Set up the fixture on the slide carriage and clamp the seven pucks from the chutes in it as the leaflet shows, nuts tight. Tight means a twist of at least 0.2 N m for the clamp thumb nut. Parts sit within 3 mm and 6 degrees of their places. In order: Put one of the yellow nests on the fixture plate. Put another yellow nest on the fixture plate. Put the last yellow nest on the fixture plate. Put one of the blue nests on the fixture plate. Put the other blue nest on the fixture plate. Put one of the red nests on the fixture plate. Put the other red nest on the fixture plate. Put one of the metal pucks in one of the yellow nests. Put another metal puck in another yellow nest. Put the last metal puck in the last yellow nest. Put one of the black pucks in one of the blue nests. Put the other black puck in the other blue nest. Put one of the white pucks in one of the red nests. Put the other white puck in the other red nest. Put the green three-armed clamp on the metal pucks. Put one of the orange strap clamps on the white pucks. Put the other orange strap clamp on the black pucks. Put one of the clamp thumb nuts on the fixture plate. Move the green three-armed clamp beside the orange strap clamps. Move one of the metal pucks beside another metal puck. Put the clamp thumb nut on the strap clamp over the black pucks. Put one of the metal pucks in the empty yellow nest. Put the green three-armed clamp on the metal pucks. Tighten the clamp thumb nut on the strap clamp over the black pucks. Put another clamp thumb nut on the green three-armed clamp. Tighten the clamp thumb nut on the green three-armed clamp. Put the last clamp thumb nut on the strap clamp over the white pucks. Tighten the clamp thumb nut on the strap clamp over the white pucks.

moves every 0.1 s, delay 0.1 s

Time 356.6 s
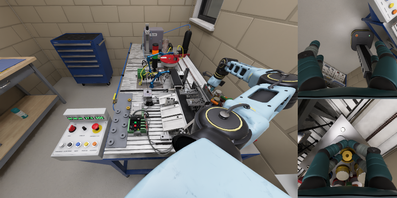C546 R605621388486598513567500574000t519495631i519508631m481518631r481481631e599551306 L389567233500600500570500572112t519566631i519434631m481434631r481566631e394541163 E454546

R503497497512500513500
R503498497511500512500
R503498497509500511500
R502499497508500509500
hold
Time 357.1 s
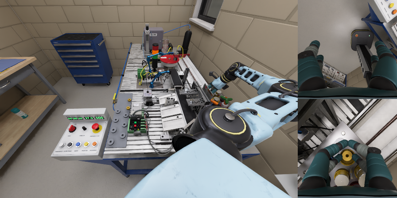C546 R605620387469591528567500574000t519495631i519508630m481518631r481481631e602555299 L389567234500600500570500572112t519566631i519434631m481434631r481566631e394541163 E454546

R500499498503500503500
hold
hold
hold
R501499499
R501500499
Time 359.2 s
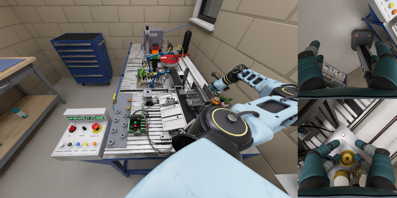C546 R606620387466589531567501574030t519477631i519523631m481523631r481477631e602556299 L389567234500600500570500572112t519566631i519434631m481434631r481566631e394541163 E454546

R498500500491500490500t500503499i500495499m500495499r500504499
R498500500489500488500t500507498i500489497m500489496r500511497
R498501500488500486500t500497502i500505502m500505502r500496502
R498502501487500485500t500496502m500506502r500495502
R498503501487500485500m500508502r500493502
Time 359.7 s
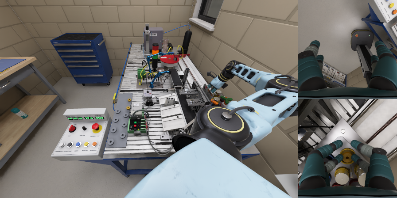C546 R605621387482597516567500574022t519480631i519518630m481519631r481480631e600551306 L389567234500600500570500572112t519566631i519434631m481434631r481566631e394541163 E454546

R498503500487500486500m500504501r500496501
R498503500489500488500m500501500r500499500
R498502499491500489500m500499500r500501500
R499501499494500493500
hold
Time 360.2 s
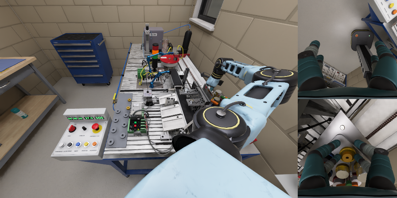C546 R605622387499600501567500574028t519478631i519522631m481523631r481477631e595549313 L389567233500600500570500572112t519566631i519434631m481434631r481566631e394541163 E454546

hold
hold
hold
R500500498
hold
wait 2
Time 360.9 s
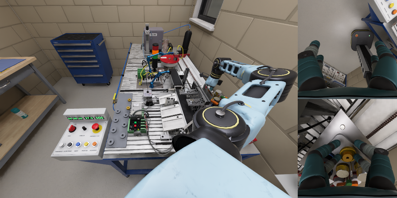C546 R605623387500600500567500574028t519478631i519522631m481522631r481478631e595549314 L389567234500600500569500572112t519566631i519434631m481434631r481566631e394541163 E454546

Rt500506500i500495500m500494500r500506500
hold
Rt500506500i500495500m500499500r500506500
Rt500506500i500495500r500506500
Rt500506500i500495500r500501500
Rt500506500i500495500m500499499
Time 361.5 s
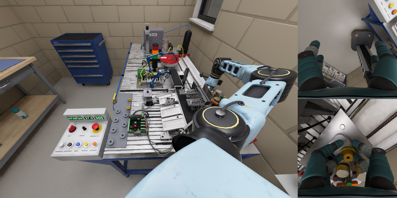C546 R605623387500600500567500574013t519486631i519516631m481522632r481484632e595549314 L389567234500600500569500572112t519566631i519434631m481434631r481566631e394541163 E454546

Rt500506500i500495500
Rt500506500i500495500
Rt500505500i500495500
Ri500495500
Rr500502500
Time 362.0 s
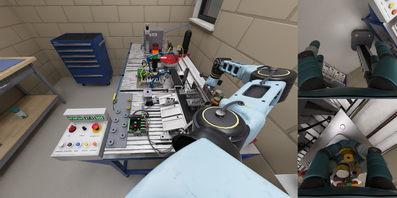C546 R605623387500600500567500574000t519495632i519509632m481522631r481483632e595549314 L389567234500600500570500572112t519566631i519434631m481434631r481566631e394541163 E454546

Rt500505497i500494497m500492498r500508497
Ri500494496
Rt500504498i500496497m500494498r500506498
hold
hold
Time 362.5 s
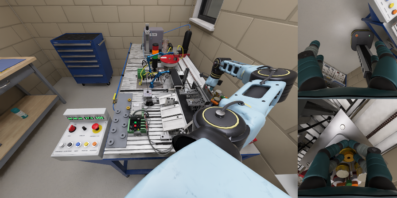C546 R605623387500600500567500574000t519496631i519508631m481521631r481485631e595549314 L389567234500600500570500572112t519566631i519434631m481434631r481566631e394541163 E454546

R501492499
R501486499
R500479499
R500476498t500502499e503500496
R500475498
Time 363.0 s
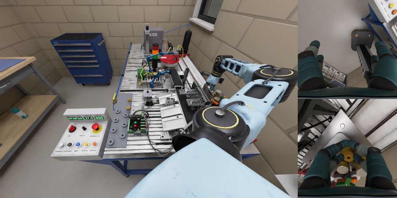C546 R605617387500600500567500574000t519496631i519509631m481521631r481485631e595548313 L389567233500600500570500572112t519566631i519434631m481434631r481566631e394541163 E454546

R500476498500501500500
R501481497500505500500
R501486495500509500500i500496499
R501491494500514500500
R501494493500519500500
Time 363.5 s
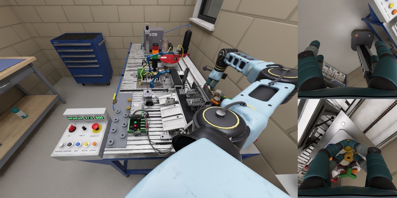C546 R605610387500600500573500568000t519496631i519509631m481521631r481485631e597547311 L389567234500600500569500572112t519566631i519434631m481434631r481566631e394541163 E454546

R501496493500521500500i500496498
R501496493500522500500
R501497492500522500500
R501498492500522500500t500502499
R501498492500523500500
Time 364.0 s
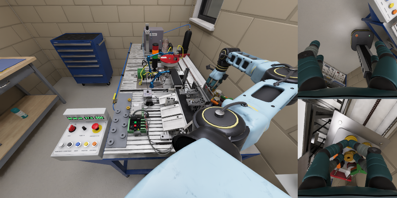C546 R606609384500600500591500541000t519496631i519509631m481521631r481485631e598546308 L389567234500600500570500572112t519566631i519434631m481434631r481566631e394541163 E454546

R501498491500522500500
R500498485500520500500
R500498478500517500500e509497479
R498499471500514500500
R498500469500512500500
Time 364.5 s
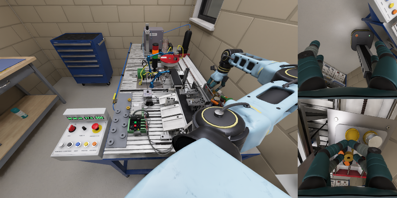C546 R606608378500600500599500514000t519496631i519508631m481521631r481485631e601544302 L389567233500600500569500572112t519566631i519434631m481434631r481566631e394541163 E454546

R498500471500511500500i500497499
R498500477499509501500
R498500485
R499500492
hold
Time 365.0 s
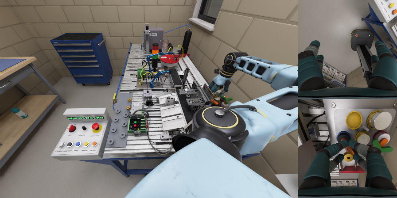C546 R605608369500600500600500503000t519496631i519509631m481521631r481485631e603542294 L389566234500600500570500572112t519566631i519434631m481434631r481566631e394541163 E454546

R500499498500500500500
hold
R500499499
R500500499
R501503499
R501505500
R501505500
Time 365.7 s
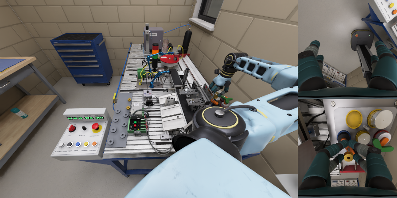C546 R605609369500600500600500503000t519496631i519509631m481521631r481485631e603542294 L389566234500600500570500572112t519566631i519434631m481434631r481566631e394541163 E454546

R500505499
R500505499
R500506498
R500506499t500501499
R500506499
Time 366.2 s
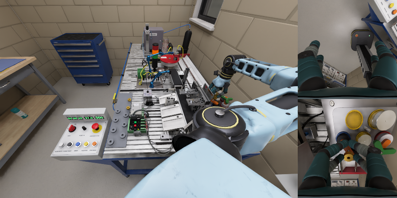C546 R605612369500600499600500503000t519496631i519509631m481521631r481485631e603542295 L389566234500600500569500572112t519566631i519434631m481434631r481566631e394541163 E454546

R500505499
R500504499t500502499
hold
hold
R500500498
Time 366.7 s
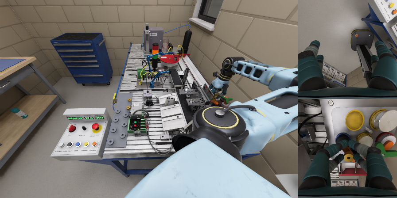C546 R605614370500600500600500503000t519495630i519508631m481521631r481485631e603543295 L389566234500600500570500572112t519566631i519434631m481434631r481566631e394541163 E454546

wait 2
Rt500500499i500498499m500495499r500504499
R500499498t500492501i500505500m500498500r500499500
Rt500484501i500513500m500501500r500493500
Rt500482501i500515501m500502500r500492500
Rt500488500r500493500
Ri500506500
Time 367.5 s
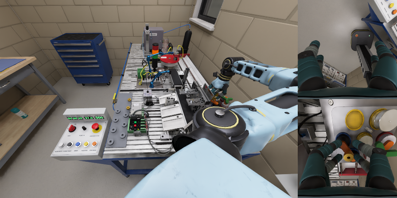C546 R605614369500600499600500503028t519477631i519521631m481523631r481478631e603543295 L389566234500600500569500572112t519566631i519434631m481434631r481566631e394541163 E454546

Rt500499500
hold
R500498499
hold
R500493499
R501485499
R503482501500503500500t500501500i500499500r500501500
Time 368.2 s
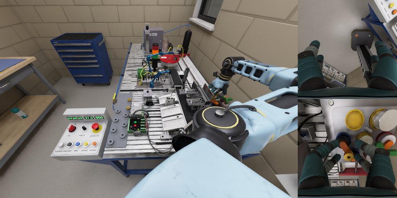C546 R605613369500600500600500503031t519476631i519524631m481523631r481476631e603542295 L389566234500600500570500572112t519566631i519434631m481434631r481566631e394541163 E454546

R506485504500509500500
R509490507500516500500
R512496509500520500500
R514498510500522500500
R514500510500522499500
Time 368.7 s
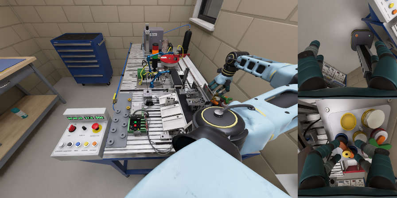C546 R609608372499600499599500485030t519477631i519523631m481523631r481477631e602541298 L389566234500600500570500572112t519566631i519434631m481434631r481566631e394541163 E454546

R514500510501522499500
R514500510501522499500
R514500509501522500500e497507512
R514500509500522500500
R514500510500522499500
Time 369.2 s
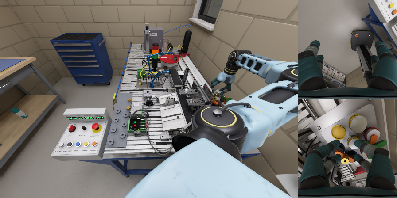C546 R615608377499600500589500454030t519477631i519523631m481523631r481477631e600543303 L389567234500600500570500572112t519566631i519434631m481434631r481566631e394541163 E454546

R514500510500522499500
R514500510500523499500
R514500510501523499500
R514500509501522499500
R513501509501522499500
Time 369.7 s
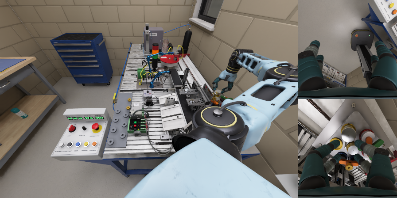C546 R620609382500600499569500428030t519477631i519523631m481523631r481477631e597545310 L389567234500600500570500572112t519566631i519434631m481434631r481566631e394541163 E454546

R511504507500518500500
R508509505500512500500
R505511502
hold
hold
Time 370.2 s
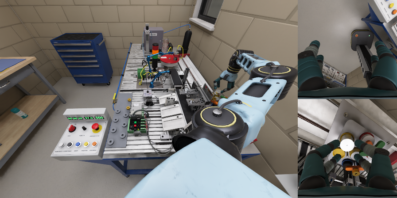C546 R624612384499600499553500415030t519477631i519523631m481523631r481477631e594548315 L389567233500600500569500572112t519566631i519434631m481434631r481566631e394541163 E454546

hold
R500499499
hold
hold
hold
R500501499
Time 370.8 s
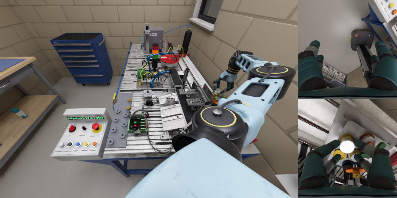C546 R624613385500600499553500415030t519477631i519523631m481523631r481477631e594548315 L389567234500600500570500572112t519566631i519434631m481434631r481566631e394541163 E454546

R501503499
R501505499
R501505499
R500505499
R500505499
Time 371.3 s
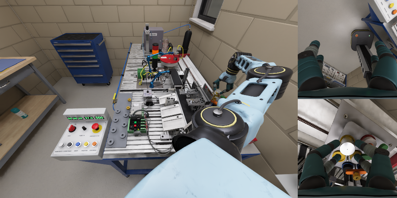C546 R625615385500600499553500415030t519477631i519523631m481523631r481477631e593549316 L389567234500600500570500572112t519566631i519434631m481434631r481566631e394541163 E454546

R500505499
R500505498
hold
hold
hold
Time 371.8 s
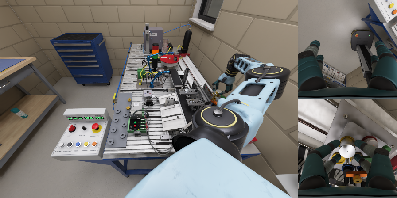C546 R625617385500600499553500415030t519477631i519523631m481523631r481477631e593549316 L389567234500600500569500572112t519566631i519434631m481434631r481566631e394541163 E454546

hold
Rt500512500i500488500m500488500r500512500
hold
Rt500506500i500494500m500493500r500506500
Rt500502498i500495497m500494497r500505497
R500500499t499506496i500488494m500487494r500513494
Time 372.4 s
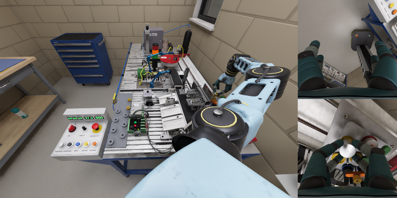C546 R625617385500600499553500415017t519484632i519517632m481518632r481483632e593549316 L389567234500600500570500572112t519566631i519434631m481434631r481566631e394541163 E454546

Rt499511494i500482491m500481491r500519491
Ri500484493m500483492
hold
Rt499508497
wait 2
R500488498
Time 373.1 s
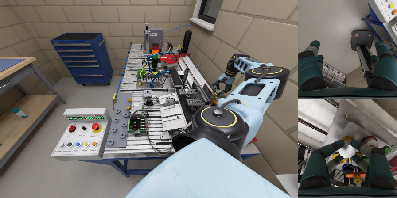C546 R625617385500600499553500415012t519486630i519514630m481516630r481484631e593549317 L389567234500600500570500572112t519566631i519434631m481434631r481566631e394541163 E454546

R499479498500502500500
R496478498500508500500
R492483498500514500500
R489491498500519500500
R488495498500522500500
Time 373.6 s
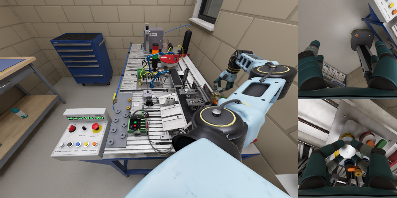C546 R623611385500600499544500410012t519486630i519514630m481516630r481484631e594546315 L389567233500600500569500572112t519566631i519434631m481434631r481566631e394541163 E454546

R487498498500524500500e504498493
R486498499500524500500e503499494
R486499498500524500500
R486499498500524500500
R486499498500524500500
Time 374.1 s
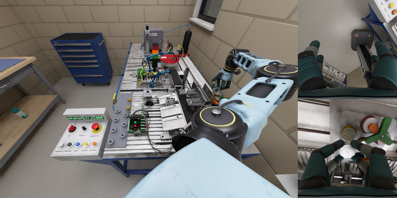C546 R617610385500600499511499401012t519486630i519514630m481516630r481484631e596545312 L389567234500600500569500572112t519566631i519434631m481434631r481566631e394541163 E454546

R486499498501524500500
R486499498501524500500
R487499498500524500500
R488503498500522501500
R489509498500519501500
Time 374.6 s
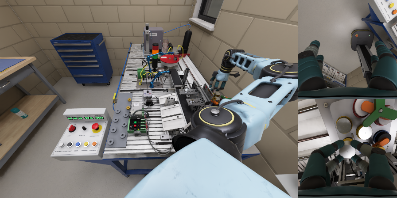C546 R612610385500600500476500403012t519486630i519514630m481516630r481484631e596543311 L389567234500600500570500572112t519566631i519434631m481434631r481566631e394541163 E454546

R493517498500513500500
R497521498
R499516498
R500508498
hold
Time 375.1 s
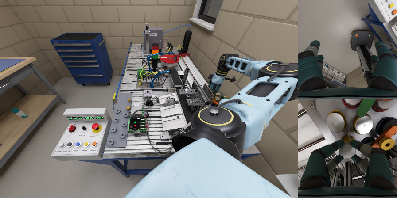C546 R609617384500600499462500408012t519486630i519514630m481516630r481484631e596544311 L389566233500600500570500572112t519566631i519434631m481434631r481566631e394541163 E454546

hold
hold
R501500498
R501502498
R501504498
R501505498
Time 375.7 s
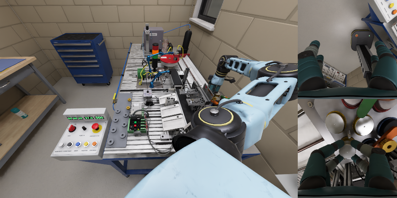C546 R610618384500600499462500407012t519486630i519514630m481516630r481484631e596544311 L389567234500600500569500572112t519566631i519434631m481434631r481566631e394541163 E454546

R500505499
R500505499
R500505499
R500505498
R500505498
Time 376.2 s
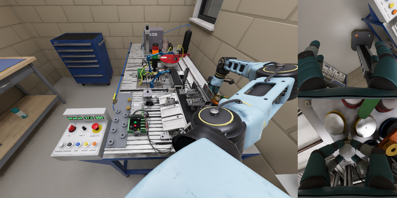C546 R610621384500600499462500408012t519486630i519514630m481516630r481484631e596545312 L389567234500600500570500572112t519566631i519434631m481434631r481566631e394541163 E454546

R500505498
R500504499
hold
hold
hold
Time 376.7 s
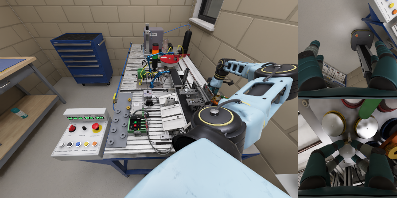C546 R610622384500600500462500408012t519486630i519514630m481516630r481484631e596545313 L389567234500600500570500572112t519566631i519434631m481434631r481566631e394541164 E454546

R500501499t500506497i500489495m500487495r500513494
R500500499t500502500i500496499m500496499r500505499
R500499499t500499500i500501500m500501500r500499500
R500496499t500497500i500503500m500503500r500497500
R500488499t499496500i500504500m500504500r500496500
R500478498
R502468496t500498500i500502500m500502500
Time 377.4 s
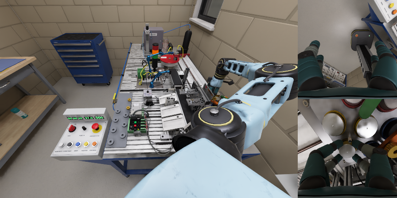C546 R609620384500600499462500407020t519482630i519518630m481520631r481480631e596544311 L389566233500600500570500572112t519566631i519434631m481434631r481566631e394541163 E454546

R506463493t500497500i500502500r500498500
R515470486t500497501i500502501m500501500
R525481479500501500500t500497501i500502501m500501500
R531491473500502501500i500502501
R534496471e509498479
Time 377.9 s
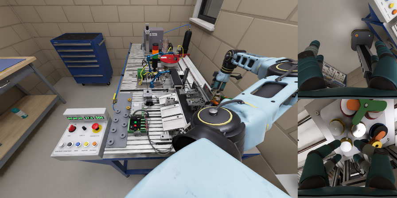C546 R615609380500600500462500408027t519478631i519521631m481522631r481478631e599540305 L389567234500600500570500572112t519566631i519434631m481434631r481566631e394541163 E454546

R535498470500502500500i500501500e509500480
R534499471500502500500i500501500
R527504477m500501500
R518509484
R509509492
